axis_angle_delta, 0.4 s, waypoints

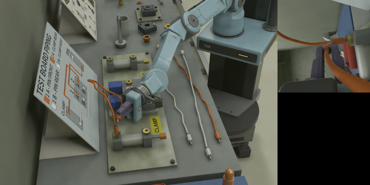R 976 -8 114, 100 -6 1, 1 -2 -100, 12. Base. Camera 1678 540 909, -64 -44 -63, -53 85 -5

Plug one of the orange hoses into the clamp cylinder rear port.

position: 0.7 -0.1 -0.9; rotation: 0.16 0.99 -0.02 2.6; gripper: 0.0
base: 0.0 0.0 0.0
